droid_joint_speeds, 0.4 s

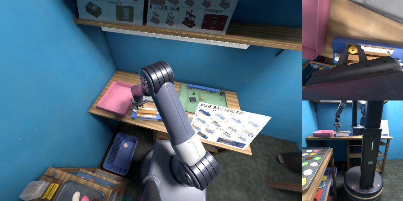R joints -47 59 79 0 42 -167, 403 366 868, 0 0 -100, 55 -83 0, 30. Torso joints 591. Base. Head 14 56. Camera 10 172 1605, 54 13 -83, 24 -97 0

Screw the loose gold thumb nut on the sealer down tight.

[0.00, 0.00, -0.01, -0.01, 0.01, 0.80, 1.00, 0.000, 0.000, 0.000, 0.000, 0.00, 0.00]
